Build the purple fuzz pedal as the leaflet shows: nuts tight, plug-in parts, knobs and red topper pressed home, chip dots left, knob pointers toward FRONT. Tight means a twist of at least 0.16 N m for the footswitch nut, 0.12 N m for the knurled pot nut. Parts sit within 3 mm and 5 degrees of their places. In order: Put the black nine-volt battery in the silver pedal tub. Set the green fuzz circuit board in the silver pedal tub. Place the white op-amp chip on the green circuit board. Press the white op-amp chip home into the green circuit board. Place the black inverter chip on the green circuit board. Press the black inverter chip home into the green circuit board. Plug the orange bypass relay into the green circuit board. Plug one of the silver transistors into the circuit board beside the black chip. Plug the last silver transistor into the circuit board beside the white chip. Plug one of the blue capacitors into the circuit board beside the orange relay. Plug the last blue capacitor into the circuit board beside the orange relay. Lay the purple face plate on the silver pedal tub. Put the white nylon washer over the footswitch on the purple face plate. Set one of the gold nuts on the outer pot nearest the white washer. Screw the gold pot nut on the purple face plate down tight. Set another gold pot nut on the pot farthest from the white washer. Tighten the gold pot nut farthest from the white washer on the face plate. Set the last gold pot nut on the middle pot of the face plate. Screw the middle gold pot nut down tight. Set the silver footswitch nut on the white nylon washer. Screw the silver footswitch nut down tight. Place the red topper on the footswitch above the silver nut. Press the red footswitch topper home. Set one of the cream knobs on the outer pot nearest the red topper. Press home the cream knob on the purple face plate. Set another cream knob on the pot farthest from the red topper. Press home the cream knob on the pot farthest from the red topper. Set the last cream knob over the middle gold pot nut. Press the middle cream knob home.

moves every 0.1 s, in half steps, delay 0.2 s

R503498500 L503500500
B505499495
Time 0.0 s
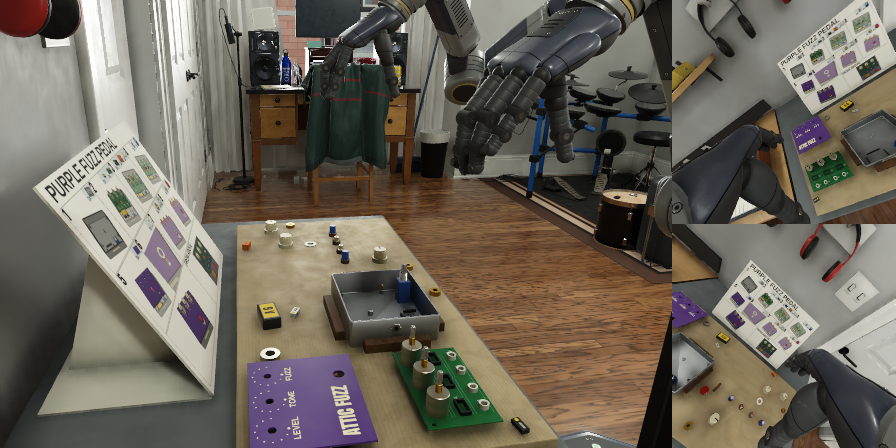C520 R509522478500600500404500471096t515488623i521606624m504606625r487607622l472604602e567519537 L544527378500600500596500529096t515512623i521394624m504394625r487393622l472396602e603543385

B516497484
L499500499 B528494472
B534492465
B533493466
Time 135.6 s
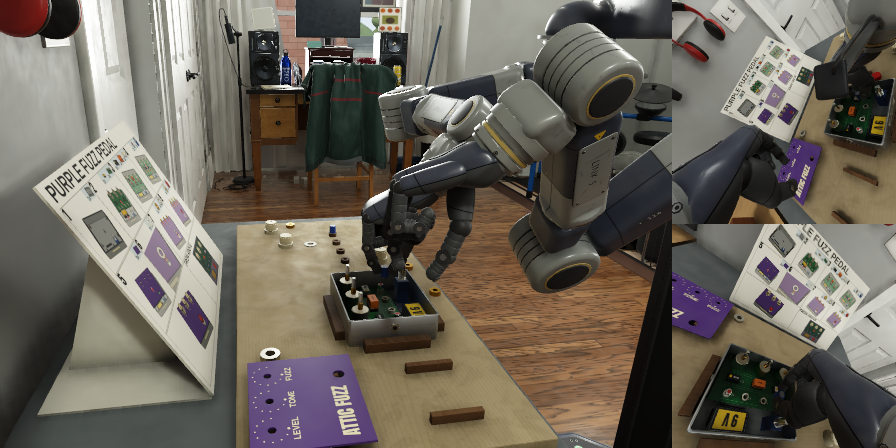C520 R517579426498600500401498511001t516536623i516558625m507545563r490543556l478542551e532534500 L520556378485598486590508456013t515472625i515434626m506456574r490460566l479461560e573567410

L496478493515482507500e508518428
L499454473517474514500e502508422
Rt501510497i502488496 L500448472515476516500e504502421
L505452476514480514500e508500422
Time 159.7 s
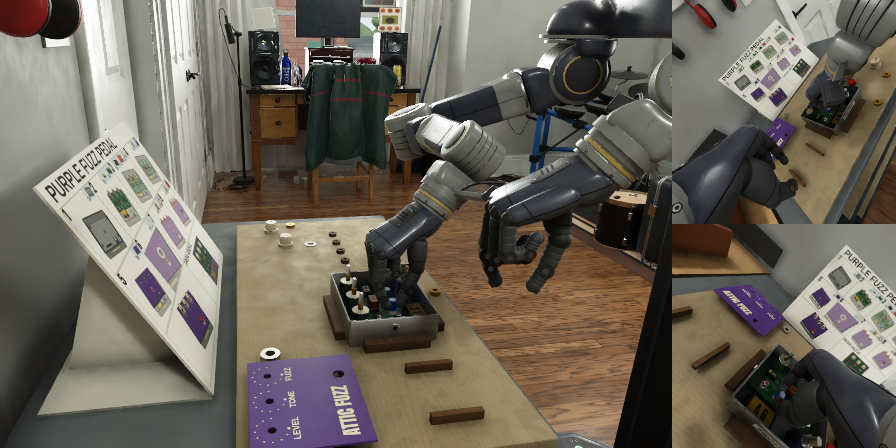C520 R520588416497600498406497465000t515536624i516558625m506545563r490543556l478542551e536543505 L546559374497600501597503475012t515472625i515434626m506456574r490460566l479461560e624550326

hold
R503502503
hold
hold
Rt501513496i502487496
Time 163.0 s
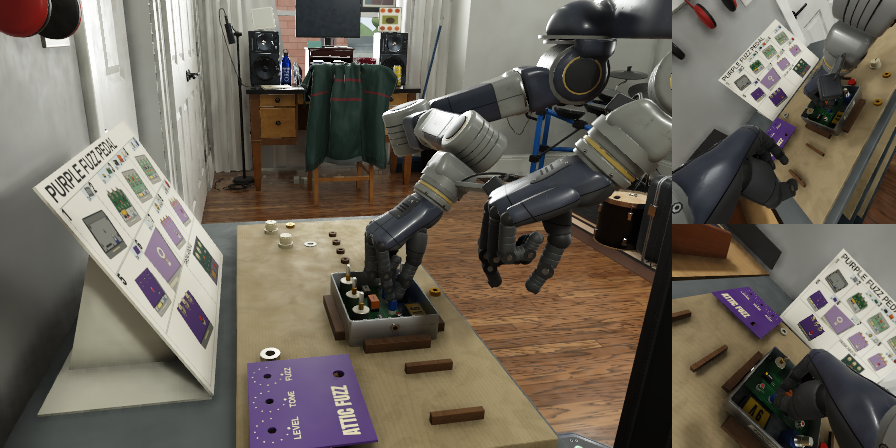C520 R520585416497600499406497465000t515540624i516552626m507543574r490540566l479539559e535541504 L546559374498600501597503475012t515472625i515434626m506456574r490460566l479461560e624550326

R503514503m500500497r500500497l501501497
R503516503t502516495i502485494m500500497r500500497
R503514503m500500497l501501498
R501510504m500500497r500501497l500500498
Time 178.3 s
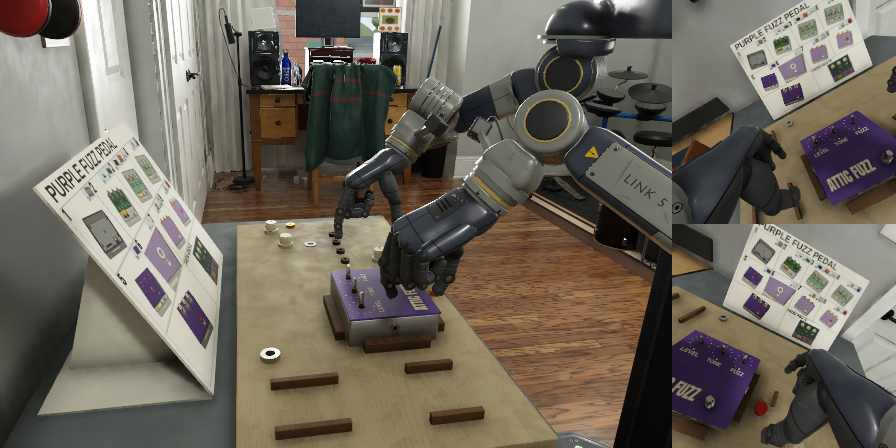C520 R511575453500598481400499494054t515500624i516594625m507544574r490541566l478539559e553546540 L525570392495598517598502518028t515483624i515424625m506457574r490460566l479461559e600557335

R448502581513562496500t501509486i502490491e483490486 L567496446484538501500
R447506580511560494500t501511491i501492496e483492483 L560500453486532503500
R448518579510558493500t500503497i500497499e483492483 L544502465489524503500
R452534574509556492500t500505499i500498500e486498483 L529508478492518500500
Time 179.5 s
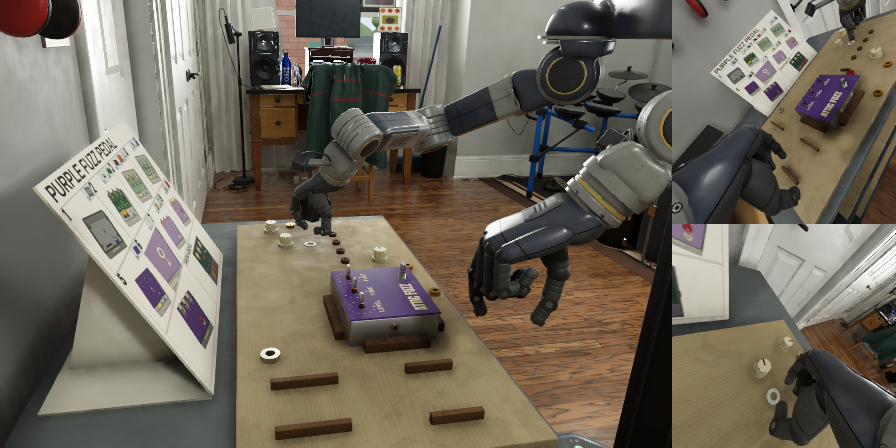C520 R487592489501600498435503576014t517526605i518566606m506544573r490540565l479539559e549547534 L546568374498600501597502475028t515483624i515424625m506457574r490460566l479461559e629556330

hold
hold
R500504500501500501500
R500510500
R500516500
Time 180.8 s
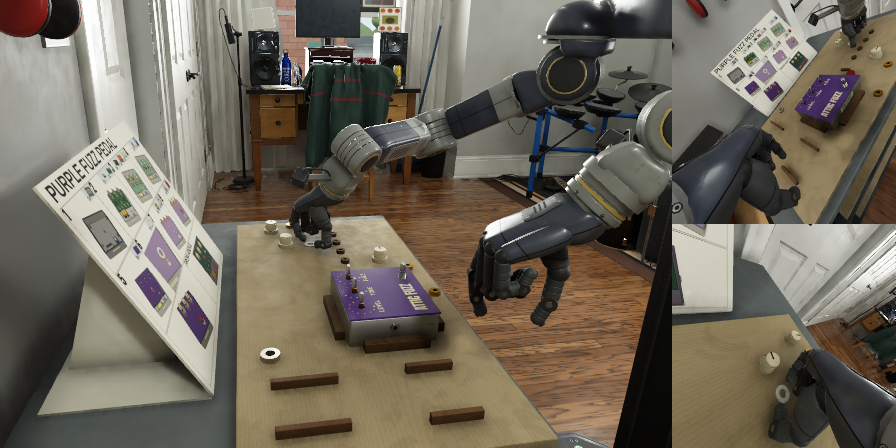C520 R487598489501600498435502576019t516523606i517571607m506544574r490540566l479539559e550549533 L546568374498600501597502476028t515483624i515424625m506457574r490460566l479461559e629555330

Ri500500501
R501502499
hold
hold
Rt501505500i501495501
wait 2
Rt500502500i500495500
Ri500495500
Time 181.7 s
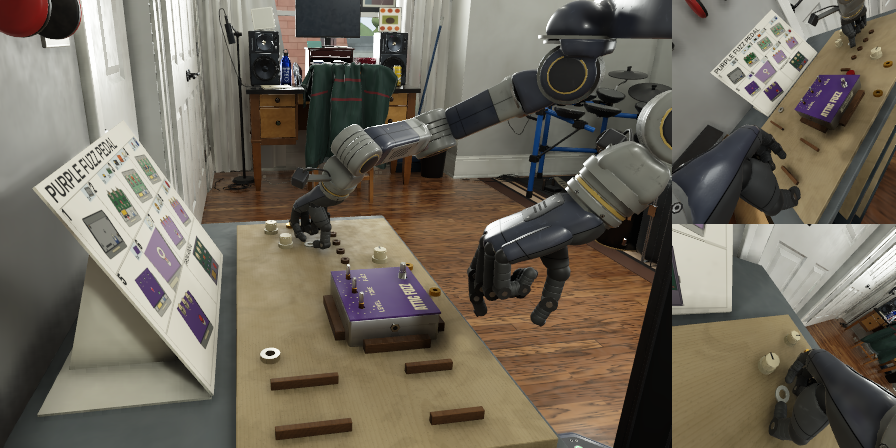C520 R486598489501600499435502576015t517526606i517568608m506544574r490540566l479539559e550549533 L546568374498600501597502476028t515483624i515424625m506457574r490460566l479461559e629555330

Rt500502500i500495500
Rt500503500i500495500
Rt500503500i500495500
Rt500499500i500499500
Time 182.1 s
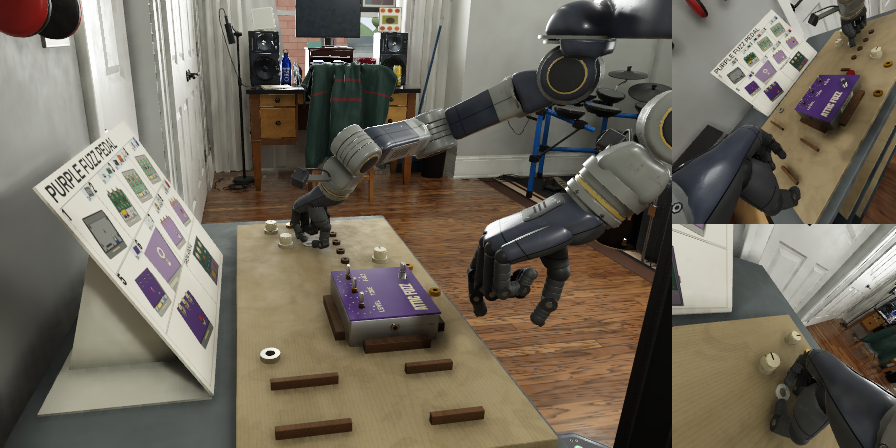C520 R486598489501600499435502576010t517529607i518564608m506544574r490540566l479539559e550549533 L546568374498600501597502476028t515483624i515424625m506457574r490460566l479461559e629555330

Rt501501498i501497498m500500499r500500499l500500499
Rt501503498i501496498m500500497r500500497l500500497
hold
Rt500504498i501495499m500500497r500500497l501500497
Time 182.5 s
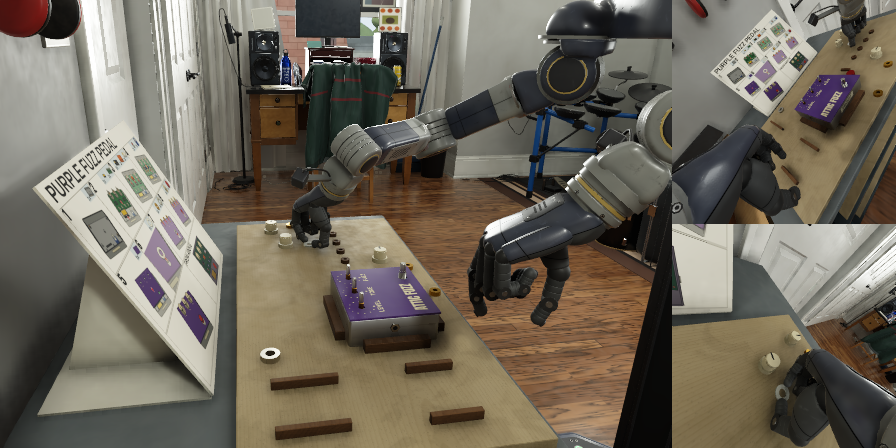C520 R486598489501600498435502576009t517529607i518563607m506544574r490540566l479539559e550549533 L546568374498600501597502476028t515483624i515424625m506457574r490460566l479461559e629555330

Rt500505498i501494498m500500497r500500497
R503500497t500506498m500500497l500501498
R501496499t500506497i501493497m500500497r499500497l500500498
R503490500
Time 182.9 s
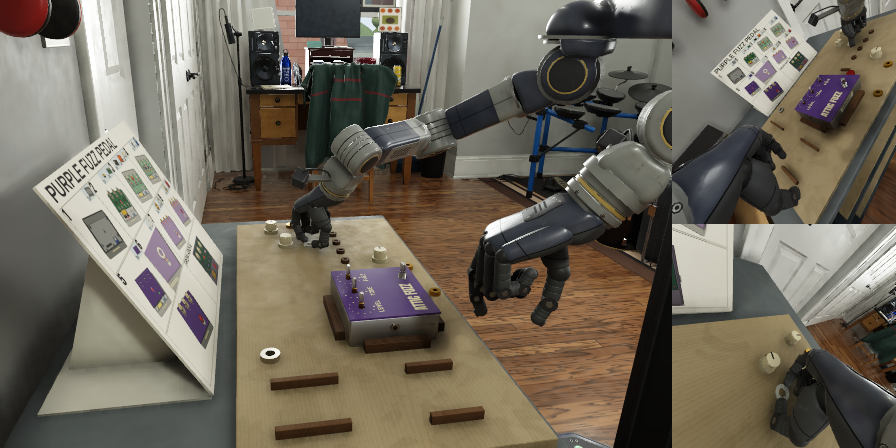C520 R487598489501600498435502576009t518530607i518563607m506544570r491540562l479539555e550549533 L546568374498600501597502476028t515483624i515424625m506457574r490460566l479461559e629555330

R503484500m500500497r500501497l500501498
R501480501
R501480501m500500497r500501498l500501498
R501482501
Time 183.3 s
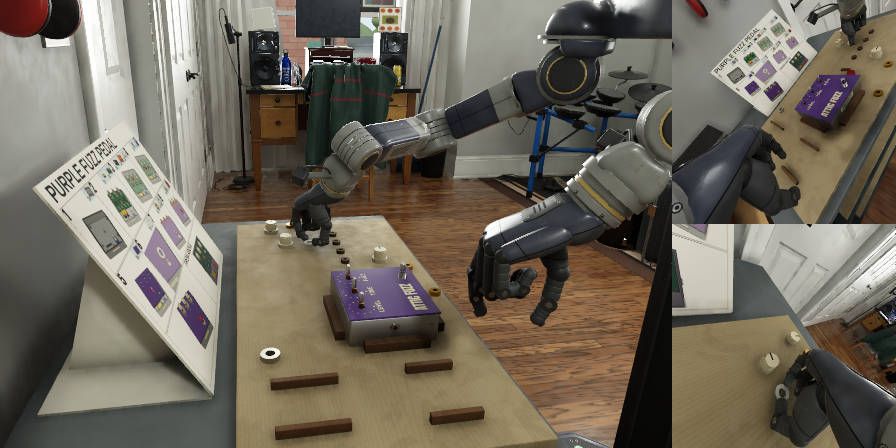C520 R487596489501600498435502576009t518530607i518563608m506544566r490540559l479540553e549549533 L546568374498600501597502476028t515483624i515424625m506457574r490460566l479461559e629555330

R501484501
R501490501m500501499r500501499l500501499
hold
R501498499
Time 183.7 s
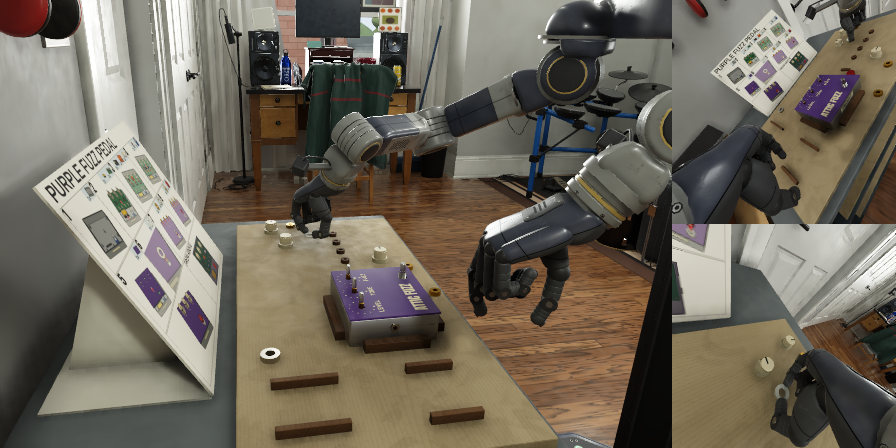C520 R487593489501600498435502576009t518530607i518563608m506544564r490541557l478541551e549548533 L546568374498600501597502476028t515483624i515424625m506457574r490460566l479461559e629555330

hold
hold
R504476496500498500500e493486501
R511452486500492500500e487476501
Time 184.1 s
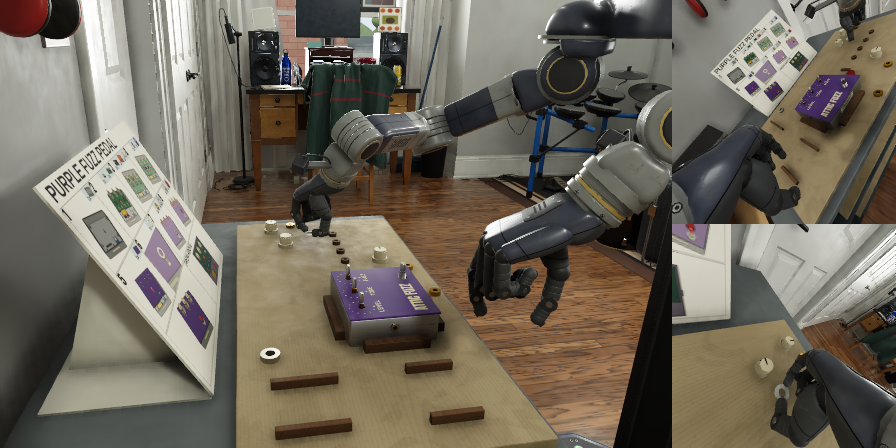C520 R487592489501600498435502576009t518530607i518563608m506545563r490542556l478542551e549547533 L546568374498600501597502476028t515483624i515424625m506457574r490460566l479461559e629555330

R529442461500480500500e486474500
R543446435500468500500
R552460421500458500500
R556478414500454500500
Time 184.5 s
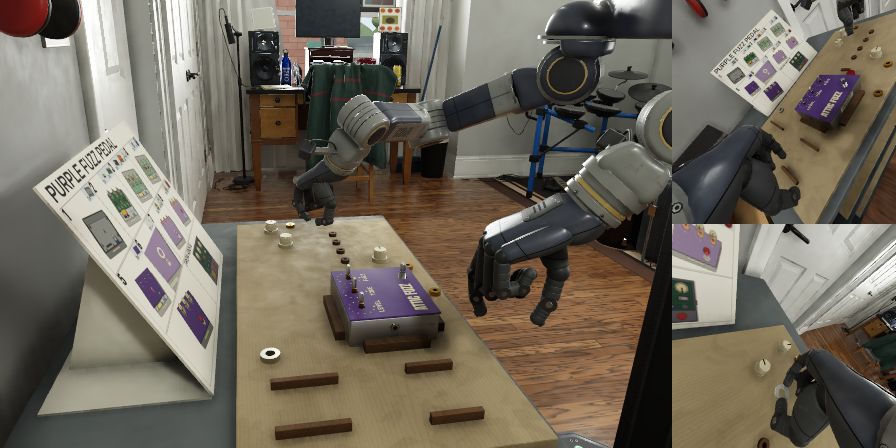C520 R490584484501600498429502571009t518530607i518563608m506545563r490542556l478542551e547543534 L546568374498600501597502476028t515483624i515424625m506457574r490460566l479461559e629555330

R559490412500454500500e483496474
R559496412500454500500e482494473
R559498412499454499500e482496467
R559500412499454499500e481498463
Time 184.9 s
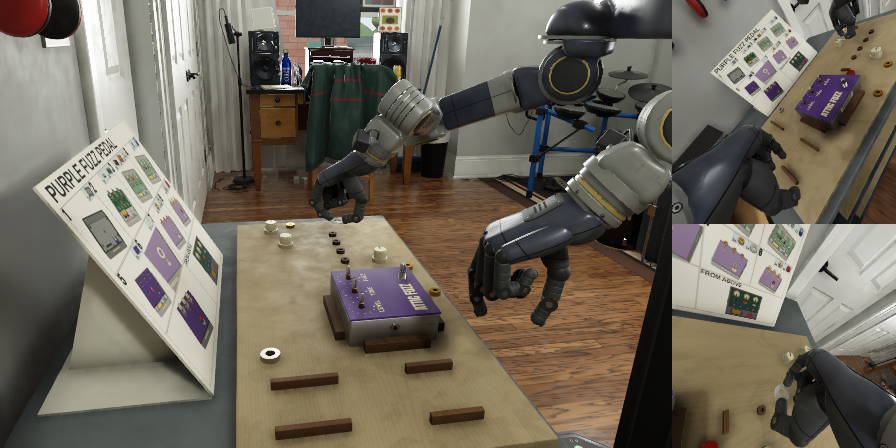C520 R502578466501600499410501544009t518530607i518563608m506545563r490542556l478542551e543542529 L546568374498600501597502476028t515483624i515424625m506457574r490460566l479461559e629555330

R559500412500452500500e481498457
R556500414500454500500e482498456
R550500423499460499500e485498459
R542502437499466499500e488498464
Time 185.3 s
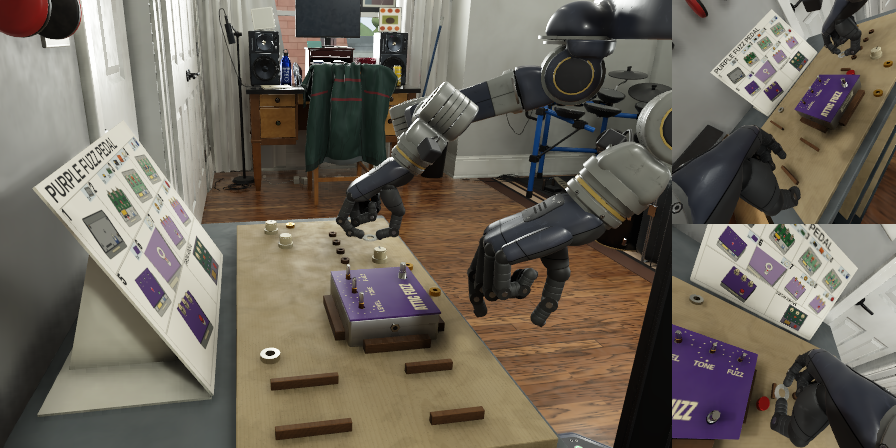C520 R515578446502600500400502509009t518530607i518563608m506545563r490542556l478542551e539541521 L546568374498600501597502476028t515483624i515424625m506457574r490460566l479461559e629556330

R529508458499478501500
R516514479499488501500
R509510494
hold
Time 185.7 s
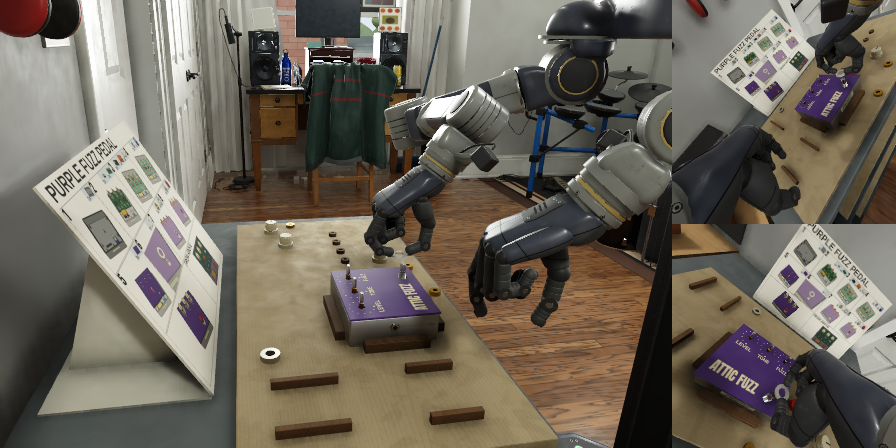C520 R524579432502600501401502484009t518530607i518563608m506545563r490542556l478542551e536541513 L546568374498600501597502476028t515483624i515424625m506457574r490460566l479461559e629556330

hold
hold
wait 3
R500498503
hold
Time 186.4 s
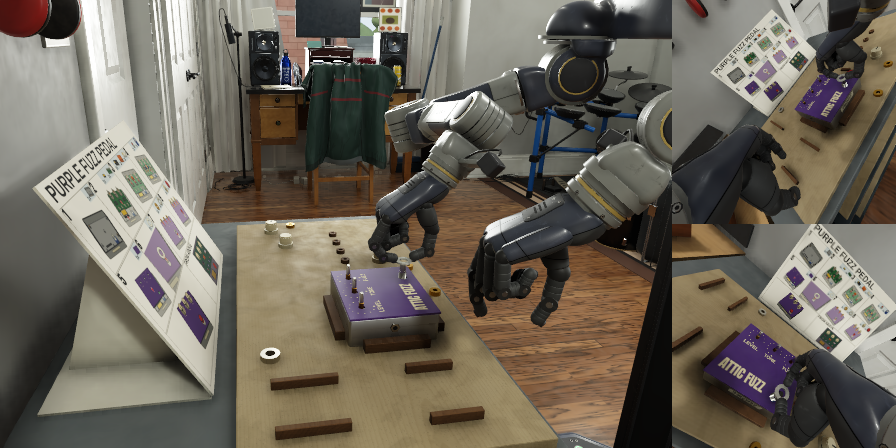C520 R524580431502600500402502482009t518530607i518563608m506545563r490542556l478542551e537542513 L546568374498600501597502476028t515483624i515424625m506457574r490460566l479461559e629555330

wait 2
R501506501
R503512503
R503518503
R503522503500498500500
R501520501
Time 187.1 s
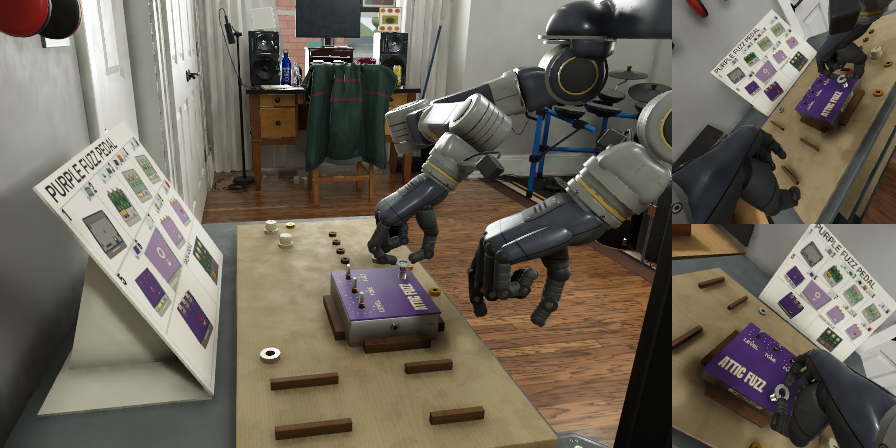C520 R524582431502600500402502482009t518530607i518563608m506545563r490542556l478542551e537542513 L546568374498600501597502476028t515483624i515424625m506457574r490460566l479461559e629555330

R501514501
R501510501
R501506501
hold
